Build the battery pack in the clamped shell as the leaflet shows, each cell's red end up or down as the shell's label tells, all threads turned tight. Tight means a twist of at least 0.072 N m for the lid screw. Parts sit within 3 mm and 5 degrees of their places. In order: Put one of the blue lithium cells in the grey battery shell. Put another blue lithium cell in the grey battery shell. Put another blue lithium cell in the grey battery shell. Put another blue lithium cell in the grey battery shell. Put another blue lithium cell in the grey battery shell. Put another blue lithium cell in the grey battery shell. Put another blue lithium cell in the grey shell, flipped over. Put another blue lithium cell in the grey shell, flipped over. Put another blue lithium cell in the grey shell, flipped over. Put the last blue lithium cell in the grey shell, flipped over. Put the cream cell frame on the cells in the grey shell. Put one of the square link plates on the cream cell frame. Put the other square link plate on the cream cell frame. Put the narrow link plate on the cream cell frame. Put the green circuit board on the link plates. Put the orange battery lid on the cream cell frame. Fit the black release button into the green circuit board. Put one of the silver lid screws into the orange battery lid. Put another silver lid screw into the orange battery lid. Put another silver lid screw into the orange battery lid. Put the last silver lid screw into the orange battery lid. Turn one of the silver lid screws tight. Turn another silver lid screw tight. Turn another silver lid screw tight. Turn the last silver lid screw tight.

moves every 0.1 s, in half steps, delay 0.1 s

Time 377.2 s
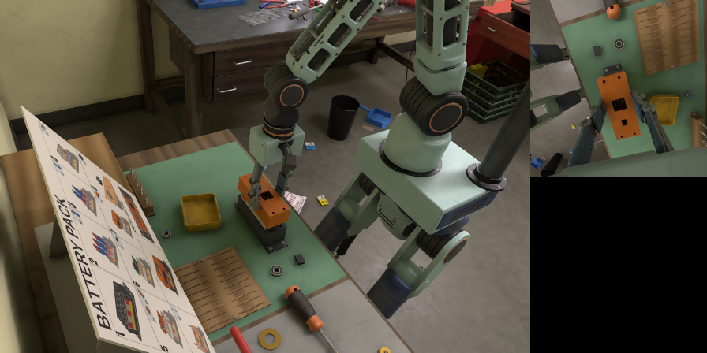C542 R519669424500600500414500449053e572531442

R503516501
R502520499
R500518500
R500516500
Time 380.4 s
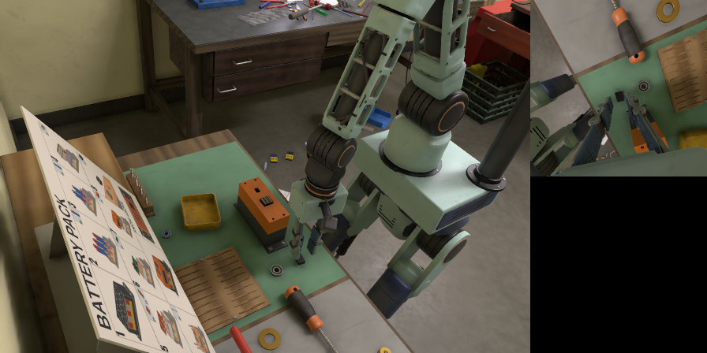C542 R541684402500600500408500461028e569535428

Re496502498
hold
hold
R498512501
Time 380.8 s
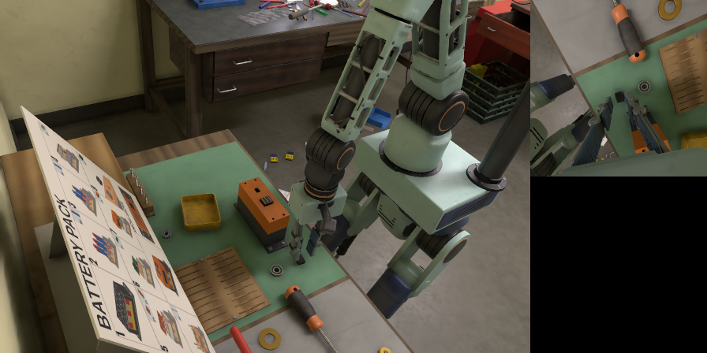C542 R541685402500600500408500461028e567535427

R496526505
R496532505
R499530503501500502500
R501518502
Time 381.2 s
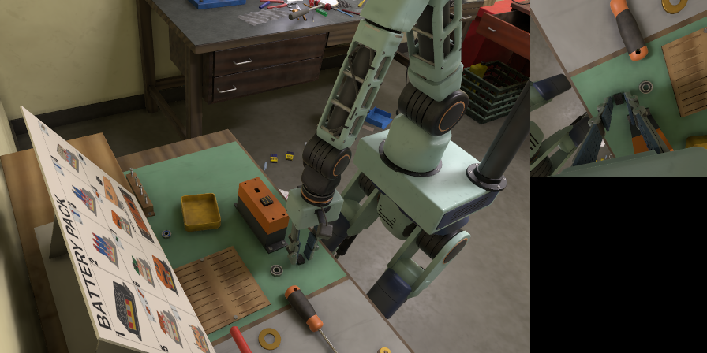C542 R540691403500600500408500461028e562539423

hold
hold
R500500500500500500481
hold
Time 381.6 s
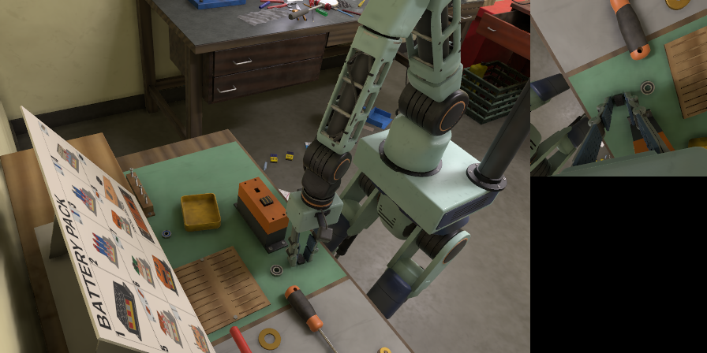C542 R540692403500600500408500461028e562539422

hold
hold
hold
hold
R500488500
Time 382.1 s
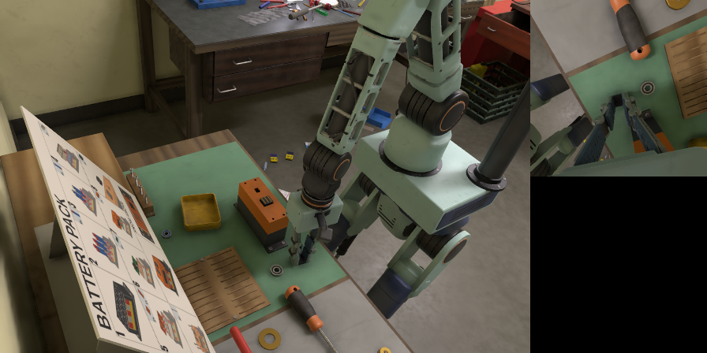C542 R540692403500600500408500461017e562539422

R500474500
R499454503
R496434505
R488420515501498502500
